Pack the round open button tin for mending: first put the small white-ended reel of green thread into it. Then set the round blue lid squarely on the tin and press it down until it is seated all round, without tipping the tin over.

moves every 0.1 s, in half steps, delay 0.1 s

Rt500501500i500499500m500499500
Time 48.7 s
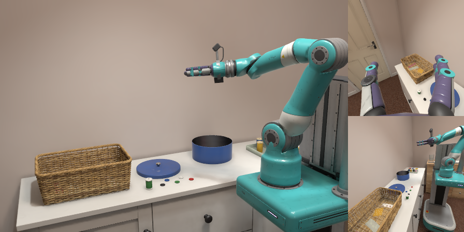C514 R513533543401507508508508599106t500437622i510562623m490562623e607517486

R496510502498500496500t500509500i500491500m500491500
R489526505493498491500t500512500i500488500m500488500
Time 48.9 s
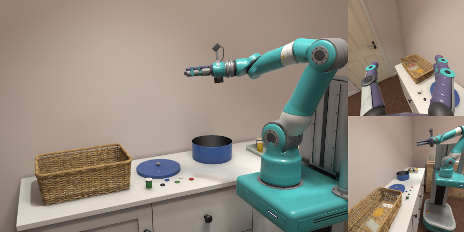C514 R513533543401507508508508599106t500437622i510561623m490561623e607517486

R481546508490498481500t500511499i500489499m500489499
R473562513487498473500t500508499i500490499m500490499
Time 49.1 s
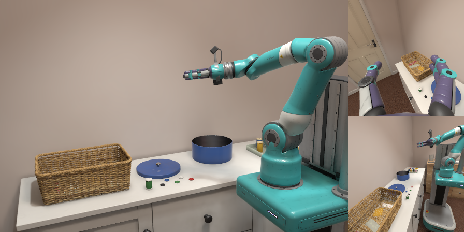C514 R511537544401512507508511599092t500446623i510552624m490552624e606516488

R469568514484498470500t500507500i500489500m500489500
R469568514486500467500t500506500i500488500m500488500
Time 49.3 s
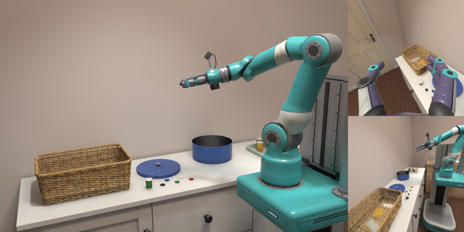C514 R508544545403523505509516598082t500451622i510547623m490547623e604514492

R471566513488502465500t500506500i500488500m500488500
R471566513490502465500t500507500i500495500m500495500
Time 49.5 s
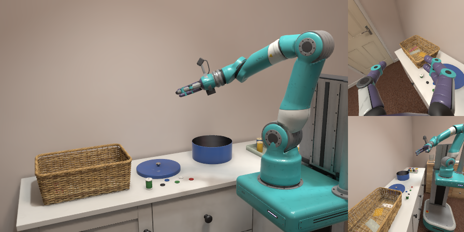C514 R504552547407536503511519598071t500454622i510540623m490540623e601512498

R471566511494504464500t500507500i500495500m500495500
R469568512496506464500t500508500
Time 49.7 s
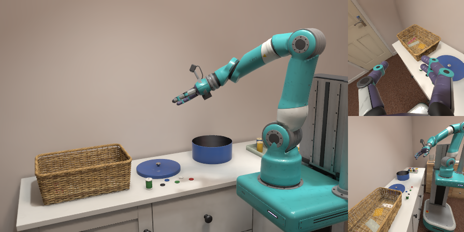C514 R501562548414551503516521597062t500459622i510536623m490536623e596510506

R469570512498506464500t500501500i500496500m500496500
R467574514500508464500t500511499i500488498m500488498
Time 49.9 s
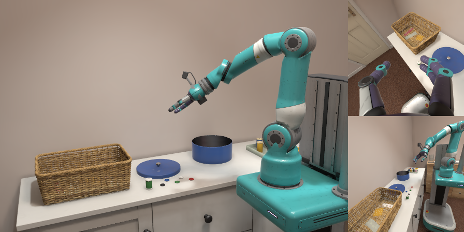C514 R498568549420560504519520596057t500463622i510534623m490534623e593509509

R463578514502508466500t500504500i500499500m500499500
R461584514504510467500t500511498i500494499m500494499
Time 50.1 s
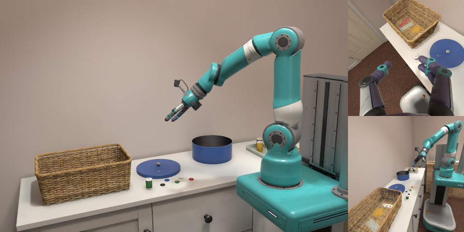C514 R494577551429570506525516596048t500466622i510528622m490528622e587508514

R461592514507510469500t500499500i500505501m500505501
R461594514507510471500
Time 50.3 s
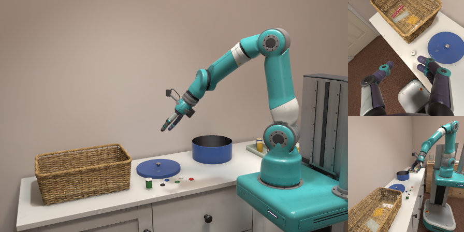C514 R489589553441580511530510595043t500471621i510528623m490528623e573510521

R463596514505508475500
R464598516504508479500
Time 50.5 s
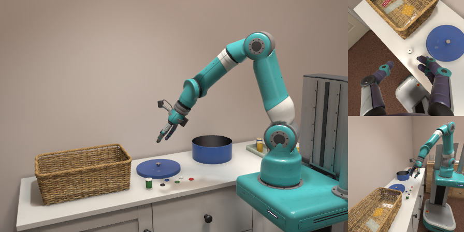C514 R486597554448584514533505594049t500468622i510531623m490531623e568511523

R466594516502506484500
R469590514501504488500
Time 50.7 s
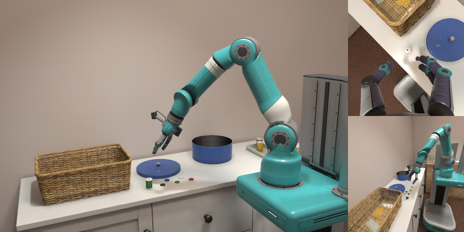C514 R482608556454588516536502593051t500467622i510532623m490532623e558515527

R479576510499502492500
R487554506497502494500
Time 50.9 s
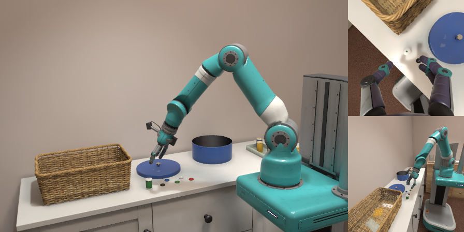C514 R479618557458589516537500593051t500467622i510532623m490532623e549520530

R494532503
R498516502
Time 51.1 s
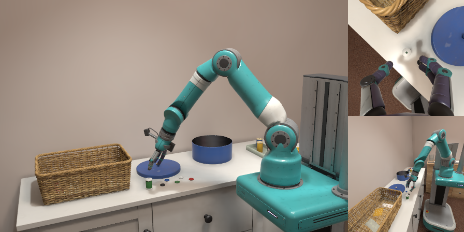C514 R478623558460590516537500593051t500467622i510532623m490532623e543525532

R500508502
hold
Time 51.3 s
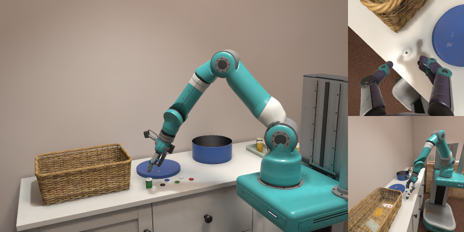C514 R478624558460590516537500593051t500467622i510532623m490532623e543525532

hold
R500502500t500501500i500499500m500499500
R498514500t500503500i500498500m500498500
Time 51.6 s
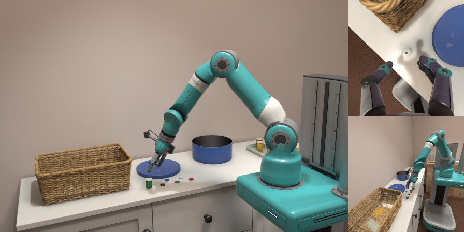C514 R478624558460590516537500593051t500467622i510532623m490532623e543525532

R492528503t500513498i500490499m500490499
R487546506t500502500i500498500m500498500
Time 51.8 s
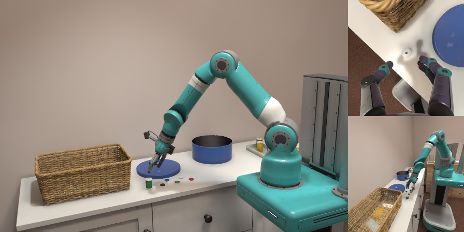C514 R478626558460590516537500593050t500468622i510532623m490532623e542526532

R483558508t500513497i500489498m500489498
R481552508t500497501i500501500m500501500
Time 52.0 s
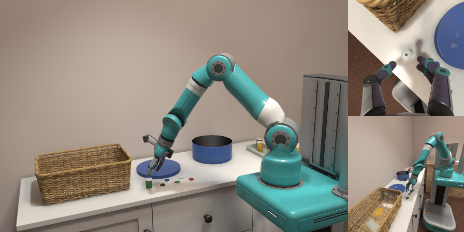C514 R476630559460590516537500593038t500474621i510527623m490527623e539529534

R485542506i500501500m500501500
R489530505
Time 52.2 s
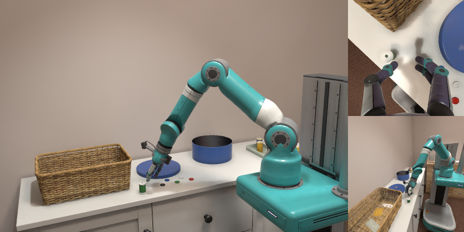C514 R474636560460590516537500593032t500478621i510524622m490524622e535534535

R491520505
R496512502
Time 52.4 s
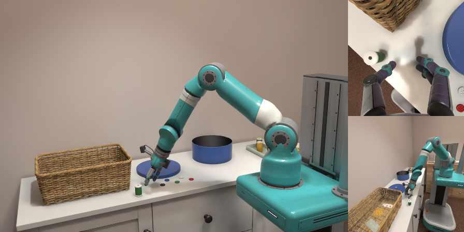C514 R473640560460590516537500593039t500473622i510526623m490526623e532536536

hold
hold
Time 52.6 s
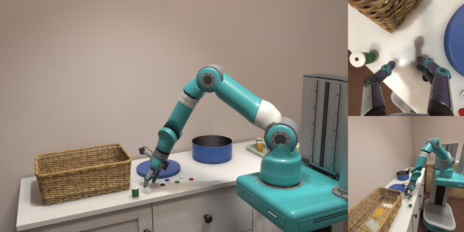C514 R472642560460590516537500593041t500472622i510527623m490527623e532538537

hold
R500484500
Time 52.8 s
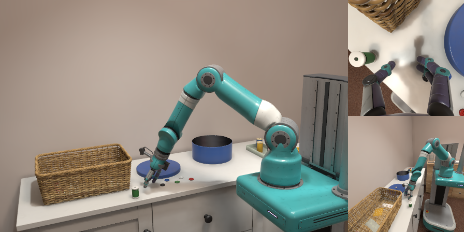C514 R472642560460590516537500593041t500472622i510527623m490527623e532538537

R498466498
R496448486502498502500
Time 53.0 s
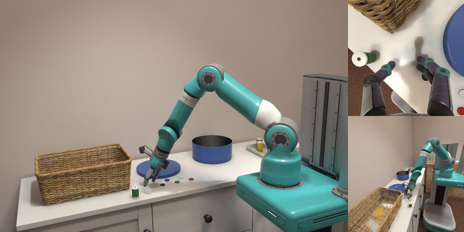C514 R472639560460590516537500593041t500472622i510527623m490527623e532537536

R491438473502492502500
R482454448500486502500
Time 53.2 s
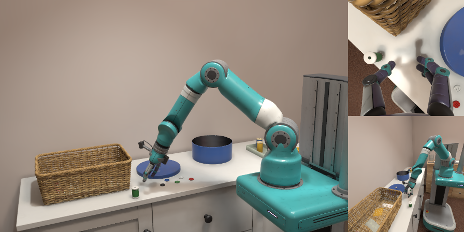C514 R471633558459590516536500593041t500472622i510527623m490527623e534533535

R472482427500482504500
R466516427500482504500
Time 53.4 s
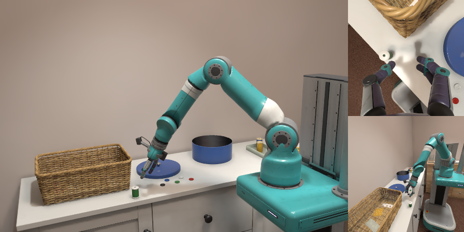C514 R469629552457589514530500595041t500472622i510527623m490527623e536530531

R463540442500484502500
R470548467
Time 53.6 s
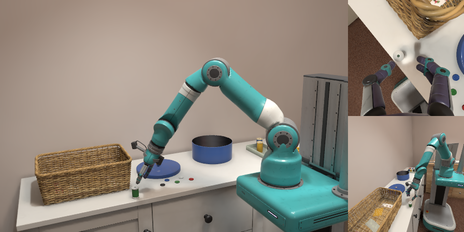C514 R465632544455589511524500597041t500472622i510527623m490527623e534531528

R479544488
R488534497
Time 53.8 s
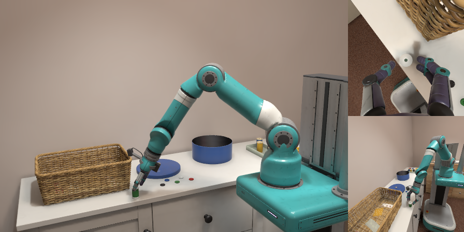C514 R462637542455589510522500598041t500472622i510527623m490527623e530535527

R492526501
R496514500
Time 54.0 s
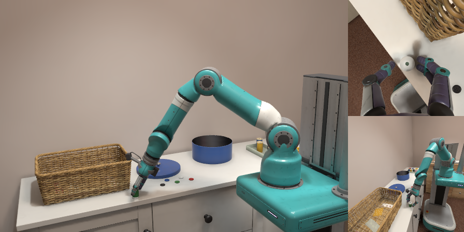C514 R461640542455589510522500598041t500472622i510527623m490527623e528539527

R498504500
hold
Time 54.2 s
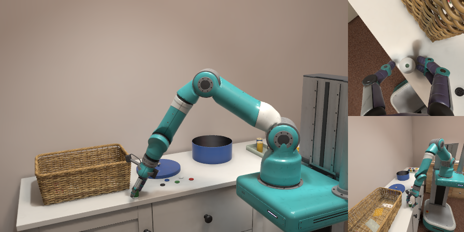C514 R460642542455589510522500598041t500472622i510527623m490527623e527540527

hold
R500498502t500504500i500496500m500496500
R500496504t500505500
